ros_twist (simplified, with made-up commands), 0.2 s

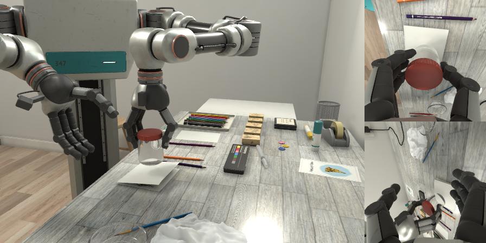R 608 -3 159, 46 61 -64, -39 -51 -76, 101, tips 0 -60 145, 23 59 147, 0 59 147, -23 59 147. L 524 133 96, 0 0 -100, 61 79 0, 56, tips 0 36 145, 23 -25 146, 0 -38 147, -23 -33 147. Base. Camera 1244 -18 359, -91 29 -28, 30 95 1

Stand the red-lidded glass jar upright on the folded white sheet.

right_twist: {linear: {x: 0.000, y: 0.000, z: 0.000}, angular: {x: 0.00, y: 0.00, z: 0.00}}
right_gripper: {position: 0.101}
right_thumb: {thumb_x: 0.000, thumb_y: 0.000, thumb_z: 0.000}
right_index: {index_x: 0.000, index_y: 0.000, index_z: 0.000}
right_middle: {middle_x: 0.000, middle_y: 0.000, middle_z: 0.000}
right_ring: {ring_x: 0.000, ring_y: 0.000, ring_z: 0.000}
left_twist: {linear: {x: 0.000, y: -0.001, z: -0.033}, angular: {x: 0.00, y: 0.00, z: 0.00}}
left_gripper: {position: 0.042}
left_thumb: {thumb_x: 0.000, thumb_y: 0.000, thumb_z: 0.000}
left_index: {index_x: 0.000, index_y: 0.000, index_z: 0.000}
left_middle: {middle_x: 0.000, middle_y: 0.000, middle_z: 0.000}
left_ring: {ring_x: 0.000, ring_y: 0.000, ring_z: 0.000}
cmd_vel: {linear: {x: 0.000, y: 0.000}, angular: {z: 0.00}}
